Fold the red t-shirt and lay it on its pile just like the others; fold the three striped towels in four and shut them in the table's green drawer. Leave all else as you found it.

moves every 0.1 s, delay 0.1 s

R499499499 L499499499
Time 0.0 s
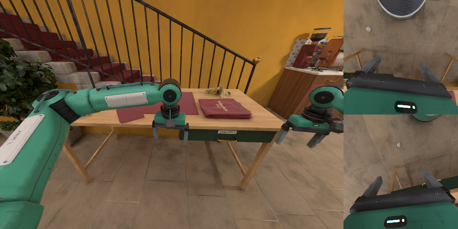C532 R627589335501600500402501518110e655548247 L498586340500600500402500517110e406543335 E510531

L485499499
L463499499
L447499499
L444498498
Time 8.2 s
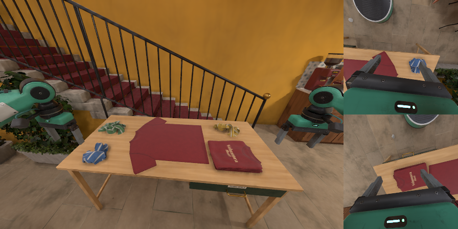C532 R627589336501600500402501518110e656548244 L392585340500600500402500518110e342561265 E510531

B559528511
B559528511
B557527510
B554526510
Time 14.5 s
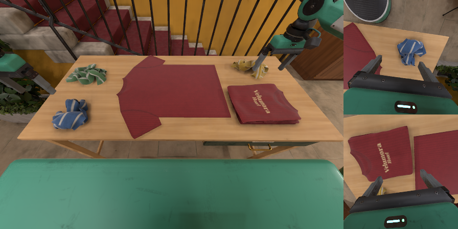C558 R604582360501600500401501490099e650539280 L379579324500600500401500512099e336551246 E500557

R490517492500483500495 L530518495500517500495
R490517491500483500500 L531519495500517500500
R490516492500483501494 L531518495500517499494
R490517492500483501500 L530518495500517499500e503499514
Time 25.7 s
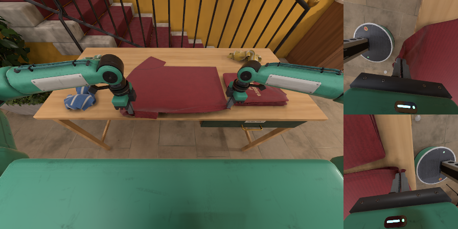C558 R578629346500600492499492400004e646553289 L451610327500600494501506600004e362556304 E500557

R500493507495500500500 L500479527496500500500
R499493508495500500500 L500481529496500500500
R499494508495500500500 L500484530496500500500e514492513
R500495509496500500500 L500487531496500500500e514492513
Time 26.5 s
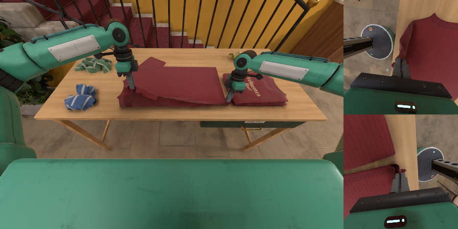C558 R578625354500597476499476403004e638552299 L452598356500598480501520598004e374551315 E500557

R499499508495500500500 L500500533496500500500
R500499508495500500500 L500504533496500500500
R500500509495500500500 L501507533497500500500e525501516
R500501509495500500500 L501509532497500500500e525502515
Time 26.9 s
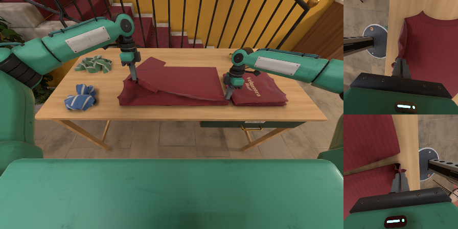C558 R578625358500595470499470405004e635553302 L452599369500597474501526597004e381552320 E500557

R500501508495500500500 L500511530497500501500e527505515
R500502508496500500500e486500513 L500514529497500501500e528507515
R500504507495500499500e486502513 L500518527496500500500e530509514
R500503507495500499500 L500519526496500500500
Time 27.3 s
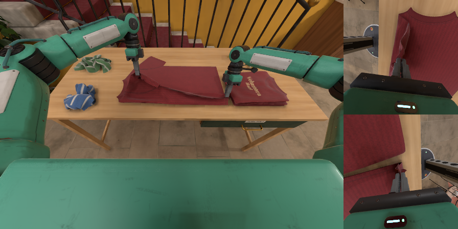C558 R578626362499593463499463407004e631553307 L452604383500595469501531595004e392553326 E500557

R499505506495500500500 L499522524497500500500
R500505506495500500500 L500524521497500500500
R500505505495500500500 L500526518497500500500
R499506504495500500500 L500527517497500501500
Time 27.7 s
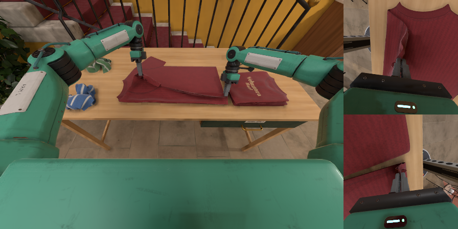C558 R578628365500589455499455411004e626555311 L452614393500593462501538593004e405557331 E500557

R500506504496500500500 L500529514496500501500
R500507503496500500500 L500529511496500500500
R500506502495500500500 L500528507497500500500
R499506501496500500500 L499526504498500500500
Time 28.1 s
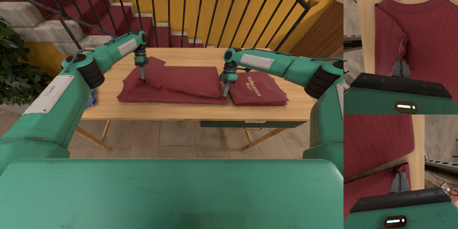C558 R578632367499585448499448415004e620559316 L452628400500590456501544590004e426566335 E500557

R499504500497500500500 L499520501498500501500
hold
L500500495
hold
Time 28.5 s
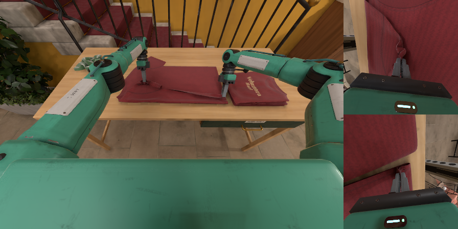C558 R577633368499584446499446416004e618560317 L452634402499589454500546589004e439569335 E500557

hold
L499499495500500499500
hold
hold
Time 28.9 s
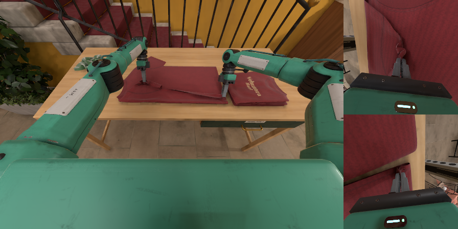C558 R578633368499584446499446416004e618560317 L452634402500589455501545589004e439569335 E500557

hold
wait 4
R499498496 L499498491
R499498493 L499497486
R499498492 L497497484
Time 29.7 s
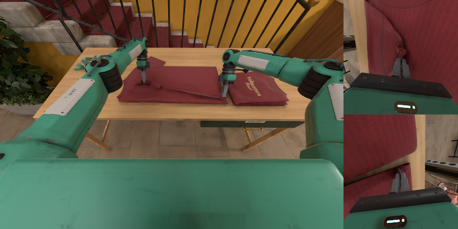C558 R577633367499584446499446416004e618560316 L452634401499589455501545589004e434569335 E500557

R499498492 L498497485e478498499
R500498493 L500497487
R500498493 L500496489
L499498492
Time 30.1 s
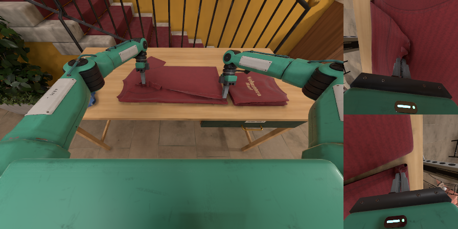C558 R578633364499584446499446416004e621559315 L452633396500589455501545589004e420568334 E500557

hold
hold
hold
hold
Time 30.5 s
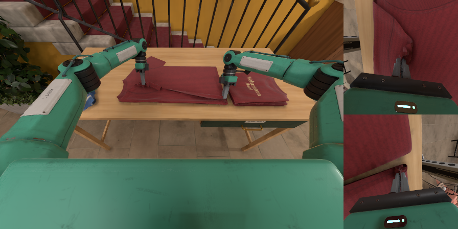C558 R578633364499584446499446416004e622559314 L452633394500589455501545589004e417568333 E500557

hold
L499498497
R499499498
hold
hold
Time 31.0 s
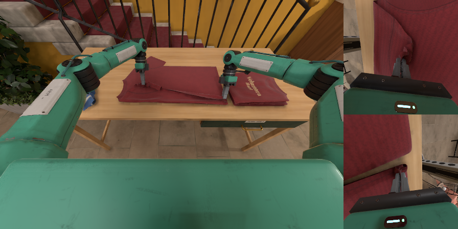C558 R577633363499584446499446416004e622559314 L452632394500589455501545589004e416567333 E500557

hold
hold
R500498499500500500526 L499499498500500500527
hold
hold
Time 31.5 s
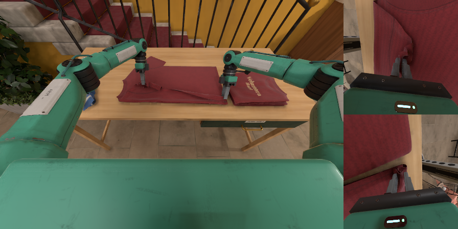C558 R578632363499584446499446416029e622559314 L452633394500589455501545589019e416567333 E500557

hold
R499499501500500499520 L500499500500500500520
R499499504e491500507 L500499504
R499496508e489498508 L500496508
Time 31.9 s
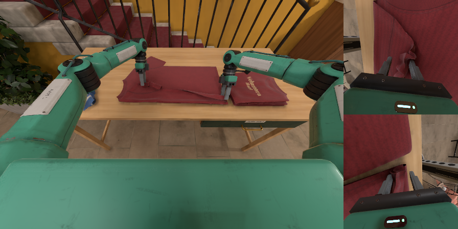C558 R578632364500584446499446416050e621559315 L452632394500589455501545589051e417567333 E500557

R500490511e488496509 L499490511
R500482515504500500500 L499482512504500500500
R500475521510500500500 L499475512511500500500
R499469527515500500500 L498469511515500500500
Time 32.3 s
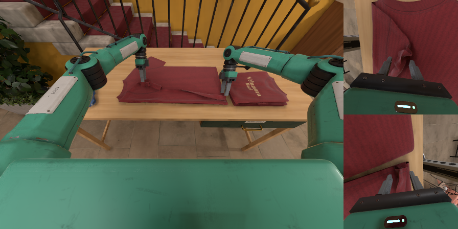C558 R578626372499587451499451413050e619555316 L452626401500592461501539592051e420563334 E500557

R498466532517500500500 L499466508516500500500
R500469538516500500500 L500469508516500500500
R501474544516500499500e484485510 L500474509516500500500
R500482537513500499500 L499482507512500499500
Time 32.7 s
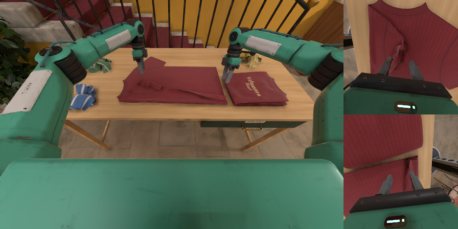C558 R578613389500597474499474403050e617548318 L452613406499599485501515599051e407555332 E500557

R499490517 L499491502506500499500e494493499
hold
hold
hold
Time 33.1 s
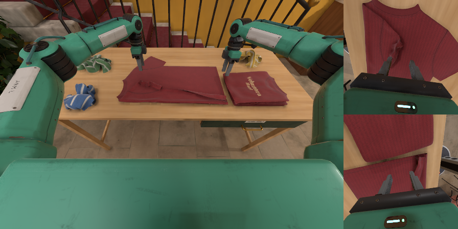C558 R578611393500598479499479402050e615546319 L452610406500599490501510599051e405553331 E500557

hold
hold
R500499499 L499500499
R500499499
hold
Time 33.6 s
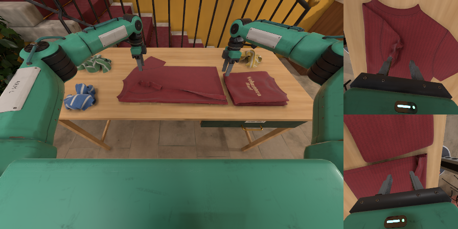C558 R578611393500598479499479402050e615546319 L452611406500599490501510599051e405553331 E500557

hold
R497502492501507499503 L501502494501493501500
R496505486502514499504 L503505490501485501504
R496505484503517499500 L504506489501483501500
R496505485503517498500 L504506490501483501500
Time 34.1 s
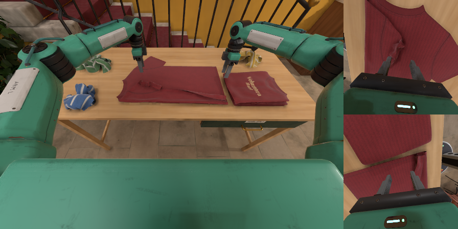C558 R577612390499598481488481403054e618547317 L453612404500600491490509599055e403554330 E500557

R496506485502517498500 L504506490501483500500
R496506484502517498504 L504507490501483500504
R496505484502517498500 L503507489501483501500
R496505484502517499500e509499492 L503506489501483501500
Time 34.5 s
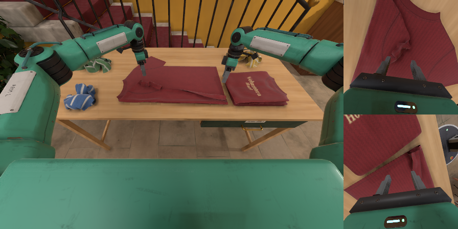C558 R576615384497599485463485408058e625548312 L455616401501600492465508593059e399556329 E500557

R496506485502517499500 L504506490501483501500e498501499
R496505485502517498504 L504506490501483501504
R496505485502517498500 L503506490501483501500
R496507484502516498500 L503508489501483501500
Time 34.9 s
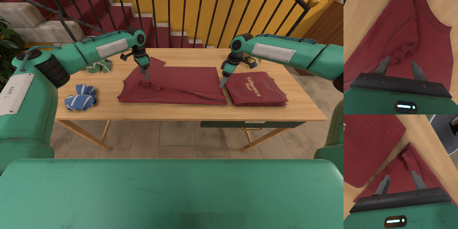C558 R574619378497599490440490421062e629547308 L457620397501600495441505581063e396558328 E500557

R496506485502516498500 L504506490501484500500
R496505484502517499504 L504506490501484500504
R496505484502517499500 L503506490501483501500
R496506484502517498500 L503506489501483501500e499501500
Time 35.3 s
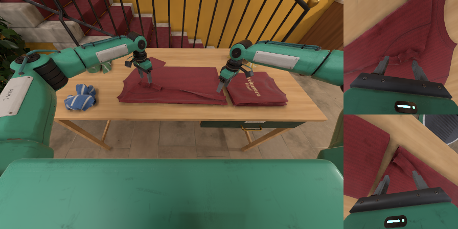C558 R572622371497600494421494439066e633548304 L458623393502600497423503563067e394560327 E500557

R496506485502517498500 L503506490501483501500
R496505485502517498504 L503506490502483501504
R496505485502517498500 L504507490502483501500
R497507485502517498500 L503508490501483501500
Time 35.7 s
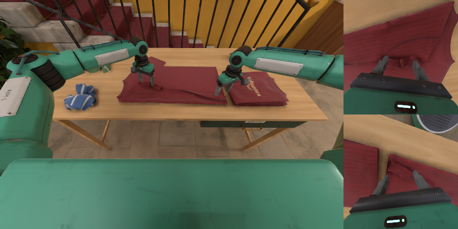C558 R571625365499600498408498461070e636548301 L460626389500600499409501541071e392560326 E500557

R498513489501516499500 L501513490500483500500
R499519493501516500500e497506503 L500520490500483500500
R499522495500517500500 L499524491500483500500e500511499
R500520497500516500500 L500522493500485500500
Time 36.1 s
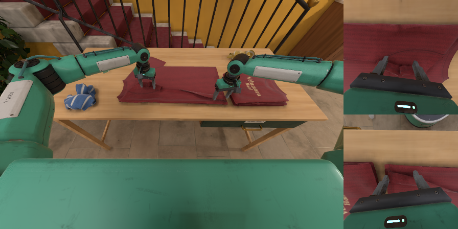C558 R570631361500600500401500489070e637549301 L461632384500600500401500512071e390563325 E500557

R500512504500510500500 L501511504500491500500
R500505512 L501505514
R500499518 L501499522
R499499518 L501500522
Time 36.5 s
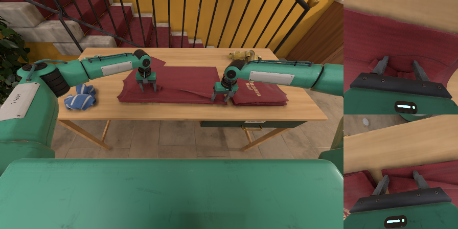C558 R570637363500600500400500502070e635552303 L461638387500600500400500501071e393566326 E500557

R500499517 L501499522
R500499516 L502498522
R500499516501500500500 L502498522
R500500517 L501499522e521499507
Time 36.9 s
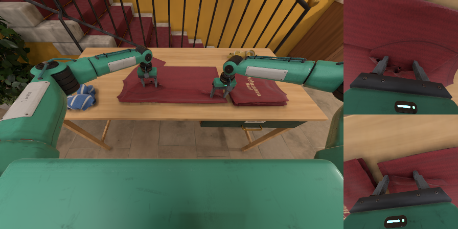C558 R570637372500600500400500501070e631553307 L462638398500600499400500501071e402567330 E500557

R499500518 L501500521
R499499517 L501499522
R500499517 L501499522
R500499517 L502499522
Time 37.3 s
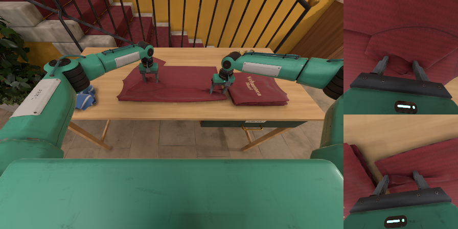C558 R570636379500600500400500501070e628553310 L463638407500600499400500501071e409566332 E500557

R500499517 L502499522501500499500
R500500517e485501512 L501499522
R500500517 L501499522
R499497516501499500500 L502497520
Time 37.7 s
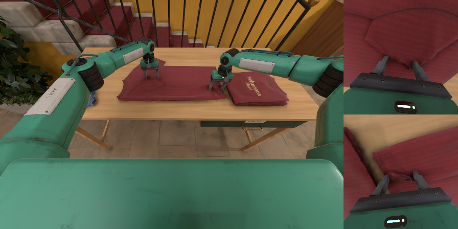C558 R570637388500600500400500501070e621555315 L463638418501600499400501501071e427568335 E500557

R500491513500495500500 L501491513504504501500
R499482510500491500500 L499482506507509502500
R498477508501489499500 L496478503509511501500
R498477508501488499500 L498478503509512501500
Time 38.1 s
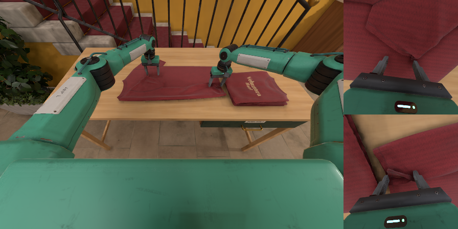C558 R570634393500600500400499494070e619554316 L464635424499600504400499508071e429566335 E500557

R499477508500488500500 L500479503508512501500
R500479508500490500500 L501480504507511501500e491489500
R500488504500494500500e493496505 L500487502504506500500
R500495501e495497503
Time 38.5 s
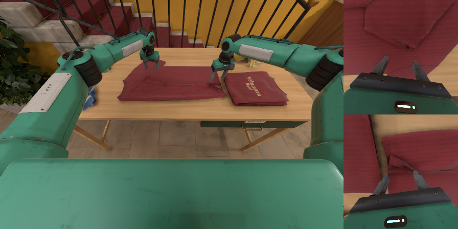C558 R570624397500600500403500477070e617551318 L464626426500599517403495525071e420561335 E500557

hold
hold
R499499499 L499498499
hold
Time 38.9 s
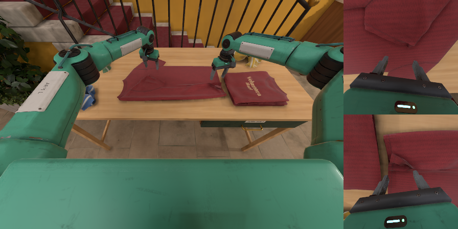C558 R571623398500600500403500475070e617549318 L464624426500598517404495526071e420560334 E500557

L499498498
hold
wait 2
R501499497500493500496 L497500497500508500496
R502500495500485500492 L496501495499515501493
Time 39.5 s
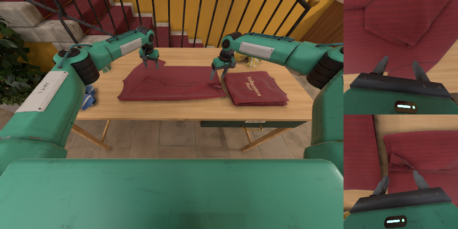C558 R570623397500600500403500474070e617550318 L464624426500599517404495528071e419560334 E500557

R502501494500483500500 L495502494498517502500
R502501494500483500496 L496502494498517502496
R502500494500483500500 L495502495498517501500
R502500494500483500496 L495502494498517501497
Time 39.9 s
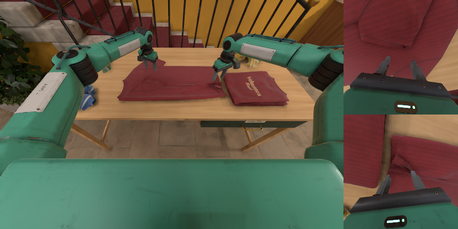C558 R572624395500600500413500450058e619551316 L462626424502599514415494552060e417561334 E500557

R502501494500483500500e501500499 L495502494498517501500
R502501494500483500496 L495501494498517501496
R502500495501483500500 L495501494498517502500
R502501495500483500496 L495503494498517502497
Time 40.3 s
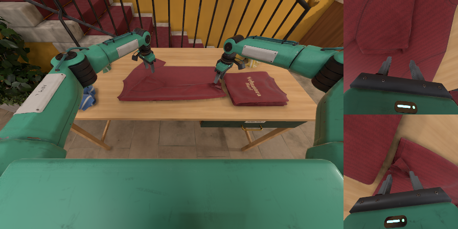C558 R573625393500600500429500429050e622551315 L460627423503599510431495572053e416562334 E500557

R502501494500483500500 L495502494498517501500
R502500494500483500496 L495502495499516501496
R502500494500483500500 L495501495499516501500e504500502
R502500494500483500496e500500500 L495501494498517502497e506499502
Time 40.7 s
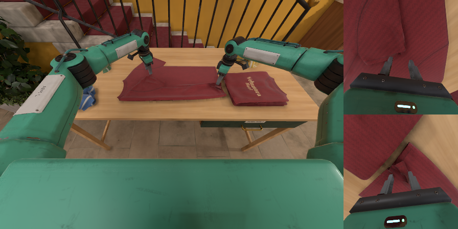C558 R574626392500600500447500415042e623552313 L458628421503600507449495586046e415563333 E500557

R502501494500483500500e500498500 L495501494498517502500
R501500495501483500496 L495502494498517501496
R502500495500484500500 L494503494498517501500
R502501494500484499496 L494503494498517501497
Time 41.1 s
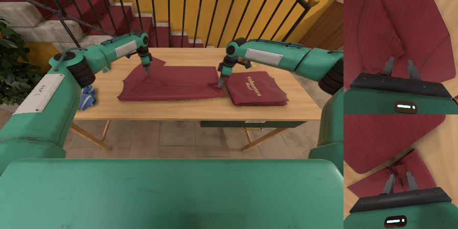C558 R575626389500600500475500403034e625551312 L456629419502600503477498597039e414562333 E500557

R502501494500483499500 L495502495499517501500
R502500495500484500500 L495501495499515501500
R501500496500490500500 L497500496499509501500
hold
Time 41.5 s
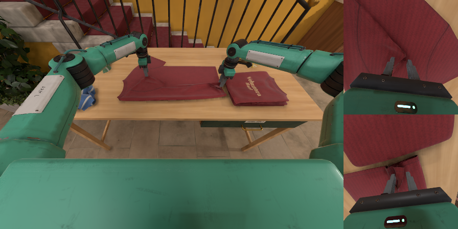C558 R576627388500600500496500400030e626552311 L454631417501600501498499600036e414563333 E500557

hold
L499499499500500500500
hold
hold
R500498498506500500504 L499501497
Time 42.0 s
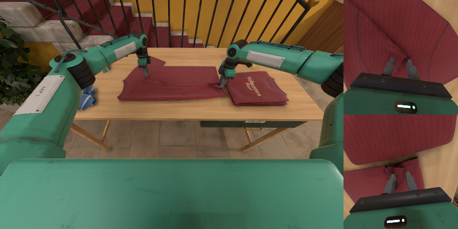C558 R576627387500600500499500400030e626552311 L454631417500600500501500600036e414563333 E500557

R500498498512500500508 L499503497
R501498497515500500500 L499504496
R501498496515500500503 L500504496
R501498496514500500500e512499488 L499505497
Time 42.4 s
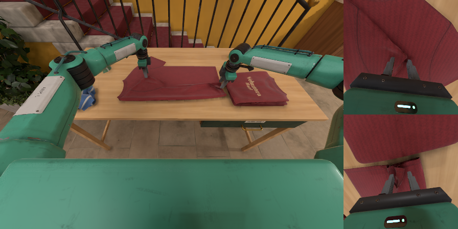C558 R576627387500598518499518402041e632552306 L454633416500600500501500600036e413564333 E500557

R500498497514500500504e510499489 L499505497
R500498497514500500500 L499505496
R500499497513500500500 L499506496
R499501498508500500500 L499504498
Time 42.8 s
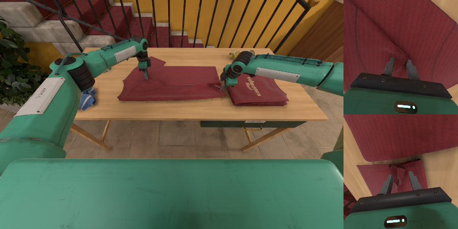C558 R577626386500592540499540408045e639552298 L454635415500600500501500600036e412566333 E500557

R500506498 L499504498
R499509499 L499504499
R499509499 L499504499
R499508499 L500504499
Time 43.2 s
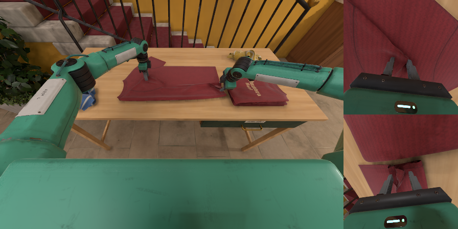C558 R577630386500591542499542409045e639554297 L454638415500600500501500600036e413567333 E500557

R499507499501500500493 L500503499500500500494
R499505501
R500502502500500500485 L499500498500500500493
R500500503
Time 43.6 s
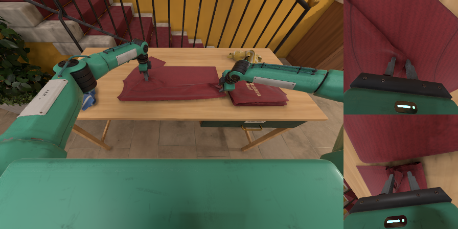C558 R577633386500590543499543410030e639555298 L454639416500600500501500600023e413568333 E500557

R499500503500500499493 L499500498500500500495
R499500503
R500501502500500500492 L499499499500500500494
R500501502
